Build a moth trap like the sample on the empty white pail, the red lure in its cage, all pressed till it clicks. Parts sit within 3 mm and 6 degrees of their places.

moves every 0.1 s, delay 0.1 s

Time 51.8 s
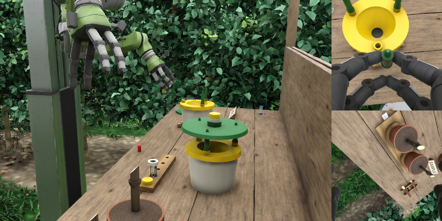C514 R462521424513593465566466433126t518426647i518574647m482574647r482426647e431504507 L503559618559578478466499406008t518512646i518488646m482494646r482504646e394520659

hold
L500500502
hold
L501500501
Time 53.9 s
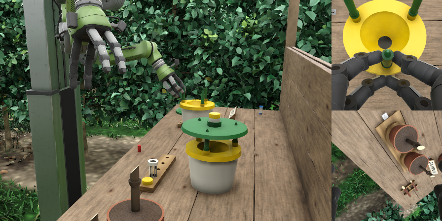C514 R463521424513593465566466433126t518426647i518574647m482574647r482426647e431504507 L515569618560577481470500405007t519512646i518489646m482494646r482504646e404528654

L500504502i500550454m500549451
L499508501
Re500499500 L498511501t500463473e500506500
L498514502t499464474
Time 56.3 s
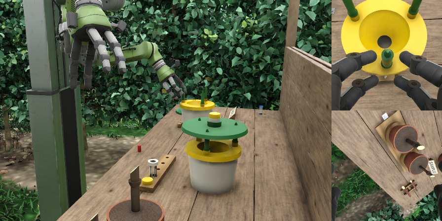C514 R463521424513593465566466433126t518426647i518574647m482574647r482426647e431503507 L515570617560578480469500405027t519523646i518480646m482481646r482518646e405530654

L500483501t500503500i500495500m500494500r500506500
L503471501t500509500i500490500m500488500r500512500
L507462501501500501500t500512500i500488501m500487501r500513500
Re500499500 L517461502503501502500e531502488
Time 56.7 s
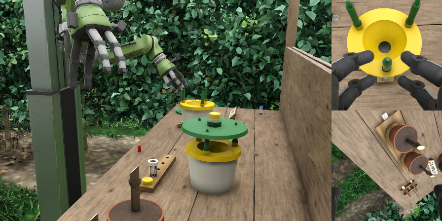C514 R463521424513593465566466433126t518426647i518574647m482574647r482426647e431503507 L516561617560578480469500405037t519527647i518474646m482474646r482526646e406529653

L529467502506503502500m500495500
L544478504508505503500i500498500
L556488507509506504500
L563494512510506504500
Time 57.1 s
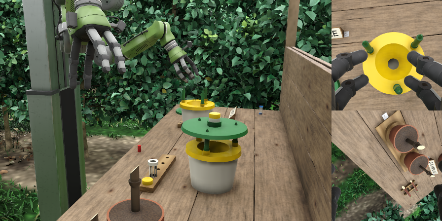C514 R462521424513593465566466433126t518426647i518574647m482574647r482426647e431503507 L531549619555582485464507407049t519533647i518467647m482467646r482533647e424529647

L564499516510506504500
L562506521510506503500
L557513528509506503500
L547520538509506503500
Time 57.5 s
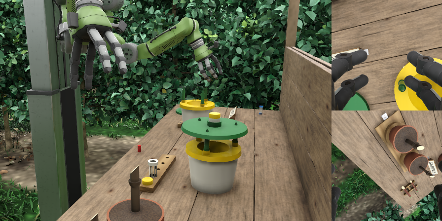C514 R463521424513593465566466433126t518426647i518574647m482574647r482426647e431503507 L558550626549587492454518413049t519533647i518467647m482467646r482533647e453525641

L536525548509505503500
L521528555508503504500
L508530559507502505500
L495531560506502507500
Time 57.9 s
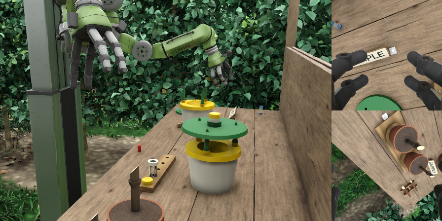C514 R463521424513593465566466433126t518426647i518574647m482574647r482426647e431503507 L571561647542591500447524419050t519533647i518467647m482467646r482533647e469522645

L484531558505503510500
L472531553504504512500
L463531547503504513500
L455529540502504514500
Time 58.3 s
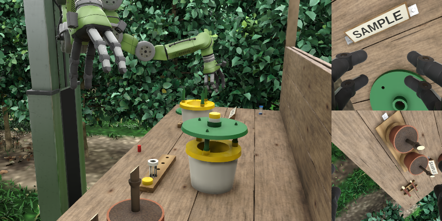C514 R463521424513593465566466433126t518426647i518574647m482574647r482426647e431503507 L560576673525597504438519424050t519533647i518467647m482467646r482533647e470524654

L451527532500505515500
L454523525499504514500
L461519520498503512500
L472514514498502508500
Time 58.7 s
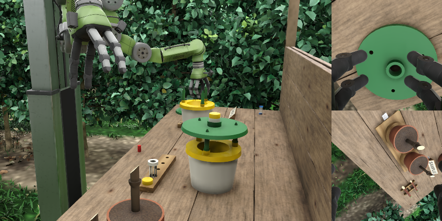C514 R463521424513593465566466433126t518426647i518574647m482574647r482426647e431503507 L542585684507600502432506427050t519533647i518467647m482467646r482533647e466525656

L482509509499502505500
L491504505500501503500
hold
hold
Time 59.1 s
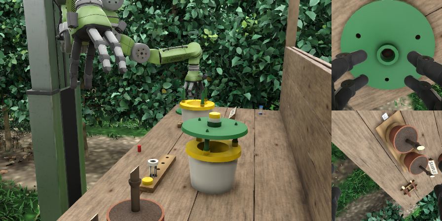C514 R463521424513593465566466433126t518426647i518574647m482574647r482426647e431503507 L535589687500600500430500429050t519533647i518467647m482467646r482533647e464526658

hold
L499507500e501496500
Re500497501 L498515501e501499500
L498524501
L498530501
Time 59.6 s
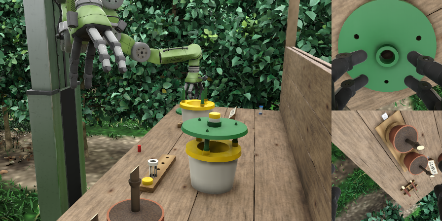C514 R463521424513593465566466433126t518426647i518574647m482574647r482426647e431503507 L535591687500600500430500429050t519533647i518467647m482467646r482533647e464525658

L499526500
L499518500
L498509500
hold
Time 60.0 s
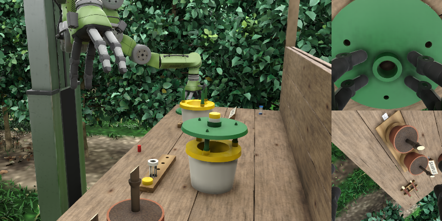C514 R463521424513593465566466433126t518426647i518574647m482574647r482426647e431503507 L535602687500600500430500429050t519533647i518467647m482467646r482533647e465528658

hold
Lt500497500i500503500m500502500r500497500
Lt500495500i500505500m500505500r500495500
Li500505500
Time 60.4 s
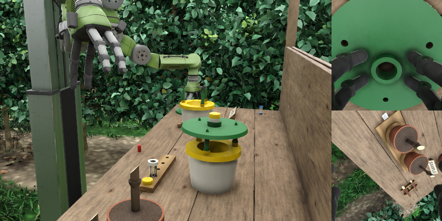C514 R463521424513593465566466433126t518426647i518574647m482574647r482426647e431503507 L535603687500600500430500429047t519532647i518468647m482468646r482532647e464528658

Lt500495500i500505500m500505500r500495500
Lt500495500i500505500m500505500r500495500
Lt500495500i500505500m500505500r500495500
Lt500495500i500505500m500505500r500495500
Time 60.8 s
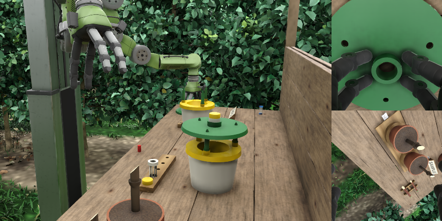C514 R463521424513593465566466433126t518426647i518574647m482574647r482426647e431503507 L535603687500600500430500429035t519525647i518474647m482474646r482526647e464528658

Lt500495500i500505500m500505500r500495500
Lt500495500i500505500m500505500r500495500
Lt500495500i500505500m500505500r500495500
Lt500495500i500505500m500505500r500495500
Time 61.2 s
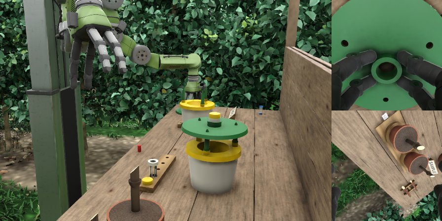C514 R463521424513593465566466433126t518426647i518574647m482574647r482426647e431503507 L535603687500600500430500429023t519519647i518480647m482479646r482520647e464528658

Lt500495500i500505500m500505500r500498500
Lt500499500i500502500m500501500
Lt500491496i500513495m500513495r500486495
Lt500483492i500525488m500525489r500474489
Lt500477488i500532482m500532483r500467483
Lt499479490i500531484r500469484
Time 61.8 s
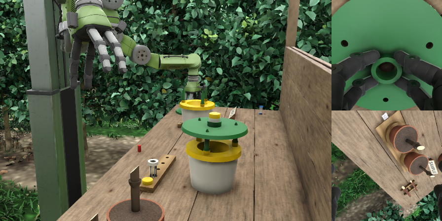C514 R463521424513593465566466433126t518426647i518574647m482574647r482426647e431503507 L535603687500600500430500429015t519515646i518484646m482482646r482517646e464528658

Lt499480490i500530484m500530485
Lm500529485
hold
hold
L500492500
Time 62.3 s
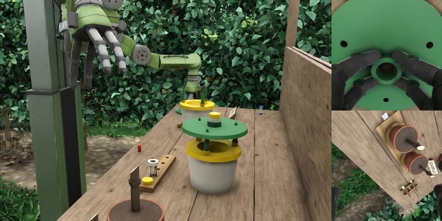C514 R463521424513593465566466433126t518426647i518574647m482574647r482426647e431503507 L535603687500600500430500429013t519514645i518485646m482484645r482516646e464528658

L500483499
L502474491500498498500
L504467482500496497500
L506457474501494496500
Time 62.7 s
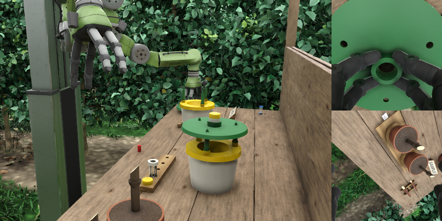C514 R463521424513593465566466433126t518426647i518574647m482574647r482426647e431503507 L536595684502600500431502427013t519514645i518485646m482484645r482516646e463527657

L506449469501493496500
L506446465500493495500
L506444464499493495500
L504444464498492495500e496484490
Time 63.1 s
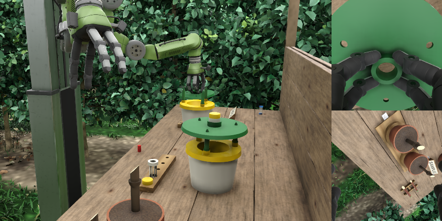C514 R463521424513593465566466433126t518426647i518574647m482574647r482426647e431503507 L540570668510599502440508420013t519514645i518485646m482484645r482516646e459520651

L503445463498492495500e499485491
L502450458497491496500
L500456451496490498500
L497469444495489502500
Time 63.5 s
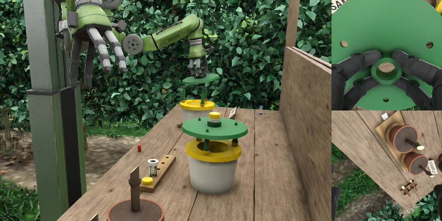C514 R463521424513593465566466433126t518426647i518574647m482574647r482426647e431502508 L541551653517599501451510414013t519514645i518485646m482484645r482516646e458515647

L494481438495488506500e510484484
L491492438497487509500e514490482
L489500441498487509500
L489505451499490508500
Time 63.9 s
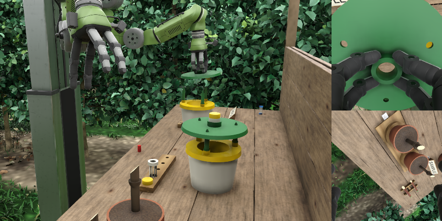C514 R463521424513593465566466433126t518426647i518574647m482574647r482426647e431502508 L538544627508600500467502406013t519514645i518485646m482484645r482516646e461508641

L489508464499493507500
L492508479499495504500
L495508491
L497506498
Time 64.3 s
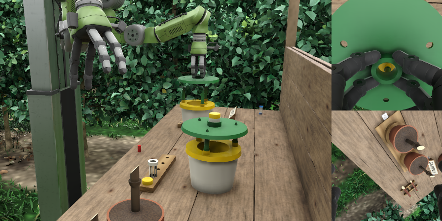C514 R463521424513593465566466433126t518426647i518574647m482574647r482426647e431502508 L535547613500600500476500403013t519514645i518485646m482484645r482516646e463504635

hold
hold
hold
L500504501
L500509502
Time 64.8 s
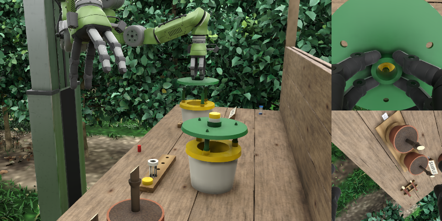C514 R463521424513593465566466433126t518426647i518574647m482574647r482426647e431502508 L535549612500600499476499403013t519514645i518485646m482484645r482516646e463505635

L499512502500500501500
L499512502e501509500
Re501501499 L499511502i501529485m501529485r501470484e501510500
L499510501
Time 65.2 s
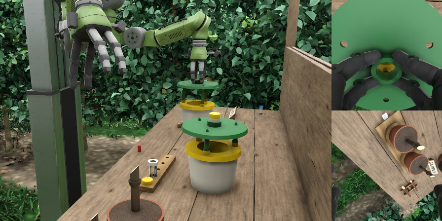C514 R463521424513593465566466433126t518426647i518574647m482574647r482426647e431503508 L535554613499600499476499403013t519514645i518485646m482484645r482516646e463509635

L499508501
L499509501
L499508501
L499507501i501529485m501529485r501470484
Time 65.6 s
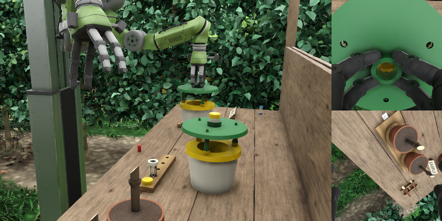C514 R463521424513593465566466433126t518426647i518574647m482574647r482426647e431502508 L535558612499600499476499403013t519514645i518485646m482484645r482516646e463510635

L498508502
L498508502i501529485m501529485r501470484
L498511502i501529486m501529486r501470484
L498515502i501529485m501529486r501470484
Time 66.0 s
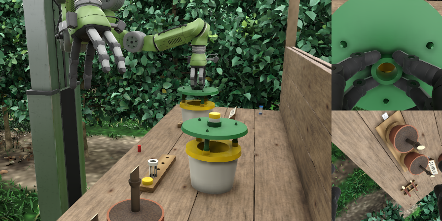C514 R462521424513593465566466433126t518426647i518574647m482574647r482426647e431502508 L535560612500600499476499403013t519514645i518485645m482484645r482516646e462512636

L498518502
L497521502
L498521502
hold
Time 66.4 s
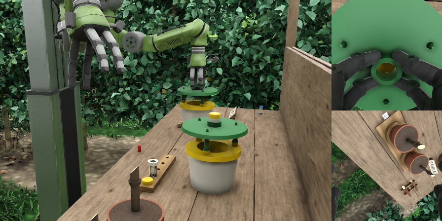C514 R462521424514593465566465433126t518426647i518574647m482574647r482426647e431502508 L534560612501600499476499403013t519514645i518485645m482484645r482516645e463512636

hold
L498515502
L499510502
L500504501
L500500501t499485493i500523490m500522490r500477490
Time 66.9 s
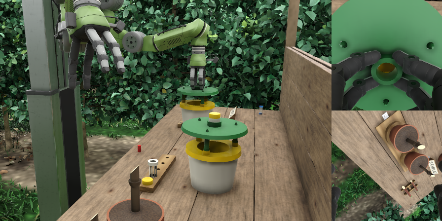C514 R462521424513593465566465433126t518426647i518574647m482574647r482426647e431502508 L535560612500600499476499403013t519514645i518485645m482484645r482516645e463512636

L500499501t500495498i500508497m500508497r500492497
Lt500501500i500499500m500500499r500501500
Lt500501500m500499500
Lt500501500i500499500m500499500r500501500
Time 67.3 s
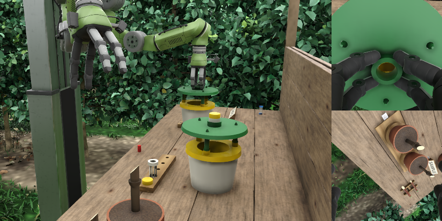C514 R463521424513593465566466433126t518426647i518574647m482574647r482426647e431502508 L535560612499600499476499403016t520516646i518484646m482483645r482518646e463511635

Lt500502500i500499500m500499500r500501500
Lt500506500i500494500m500495500r500505500
Lt499510500i500490500m500491500r500509500
Lt499509501i500489501m500489501r500510501
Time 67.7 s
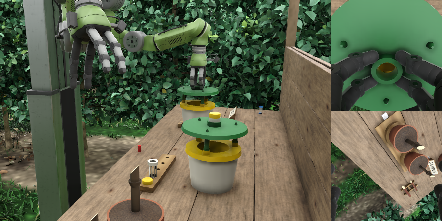C514 R463521424513593465566466433126t518426647i518574647m482574647r482426647e431502508 L535560612499600499476499403021t520519646i518482646m482480645r482520646e463511635

Lt499505501i500490501m500494501r500506501
L499499502t500498501i500499501m500501501r500498501
L499493502t500496500i500503501
L498486501500500499500m500504500r500495500
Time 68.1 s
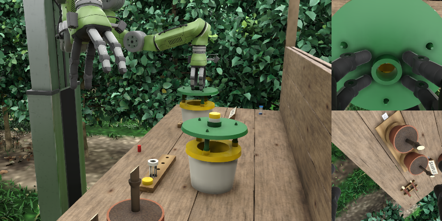C514 R463521424513593465566466433126t518426647i518574647m482574647r482426647e431502508 L535560612499600499476499403038t519526647i518472646m482472646r482528647e463511636

L493485501499501497500t500497499i500503499m500503499r500496499
L485488500498502494500t500491497i500512496m500513496r500487496
L471492499496504488500t499500500i500501500m500502500r500499500
L459496499494506483500t500502501
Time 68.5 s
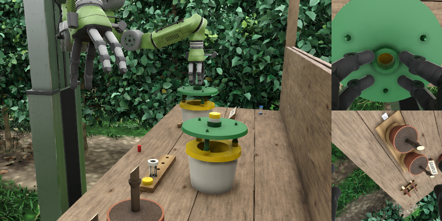C514 R463521424513593465566466433126t518426647i518574647m482574647r482426647e431502508 L531554612506600497474499403022t519519645i518481645m482480645r482518645e452512638

L453498500493507481500
L452499500493508480500
L454501499492508480500
L456505499492508481500
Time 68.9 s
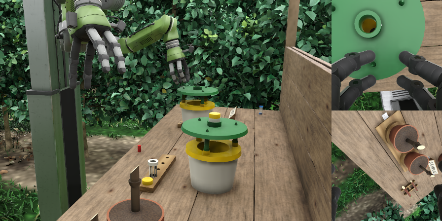C514 R462521424513593465566466433126t518426647i518574647m482574647r482426647e431502508 L514553611531594487465499406029t519523647i518477647m482478646r482522647e428519647

L463507499494508484500
L474509500495506489500
L486509501497503494500
L495505501
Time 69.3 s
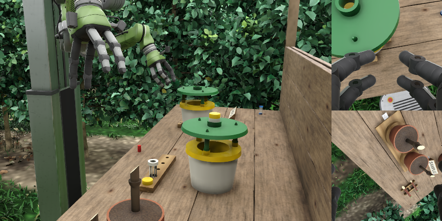C514 R462521424513593465566466433126t518426647i518574647m482574647r482426647e431502507 L499555610550583475455500411029t519523647i518477647m482478646r482522647e402520661

hold
hold
hold
hold
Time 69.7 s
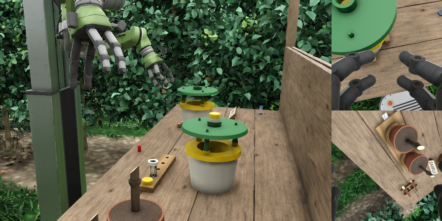C514 R463521424513593465566466433126t518426647i518574647m482574647r482426647e431502508 L498556609551582474454500411029t519523647i518477647m482478646r482522647e400520662

hold
B500495501
B499488502
B497479503
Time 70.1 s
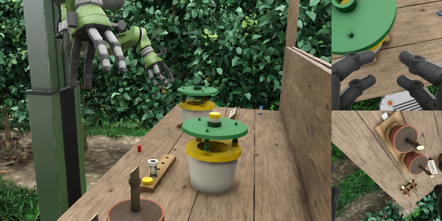C514 R463521423513593465566465433126t518426647i518574647m482574647r482426647e431502507 L498556609551582474455500411029t519523647i518477647m482478646r482522647e400520662

B496471504
B496462506
B495456507
B494451508
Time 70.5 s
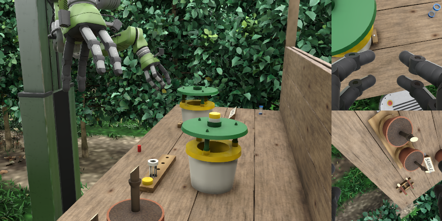C514 R462521411514593465567465434126t518426647i518574647m482574647r482426647e429502496 L494556597552582474456500410029t519523647i518477647m482478646r482522647e396520650

B494446509
B494443510
B493442510
B493442509
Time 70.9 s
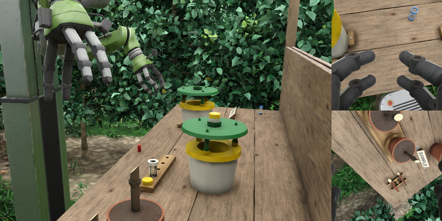C514 R460521389515593466569466436126t518426647i518574647m482574647r482426647e426502474 L488556576552582476458500409029t519523647i518477647m482478646r482522647e388520628

B494442509
B494444509
B494448509
B494453508
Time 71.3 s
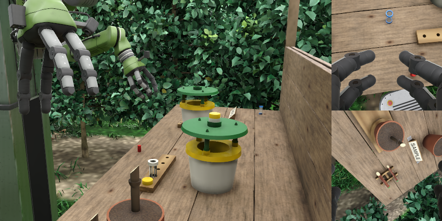C514 R459521364516593467571466438126t518426647i518574647m482574647r482426647e422502446 L481556552553582478461500408029t519523647i518477647m482478646r482522647e379520598

B495459507
B496465506
B497473504
B498481503
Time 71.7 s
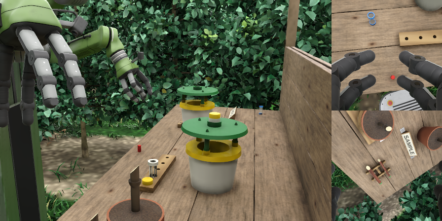C514 R459521351516593467572466439126t518426647i518574647m482574647r482426647e420502434 L478556539553582479463500407029t519523647i518477647m482478646r482522647e375520585

B499491501
hold
R500498504499500500500
hold
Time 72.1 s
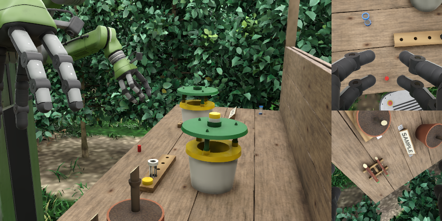C514 R459521348516593466572465440126t518426647i518574647m482574647r482426647e420502429 L477556536553582479463500407029t519523647i518477647m482478646r482522647e374520579

hold
hold
hold
hold
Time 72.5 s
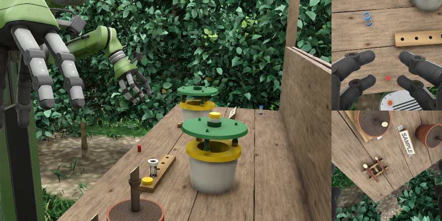C514 R459521348516593466572465440126t518426647i518574647m482574647r482426647e420503429 L477556536553582479463500407029t519523647i518477647m482478646r482522647e374520580

hold
hold
hold
L499506502
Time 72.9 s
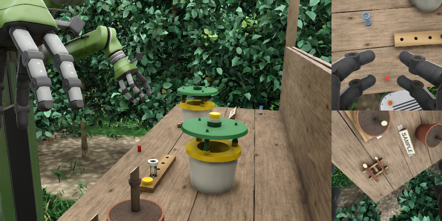C514 R459521348516593466572465440126t518426647i518574647m482574647r482426647e420503429 L477556536553582479463500407029t519523647i518477647m482478646r482522647e374520580

Re500499500 L499512501e499507501
L500521501
L500530502
L499538504500499500500
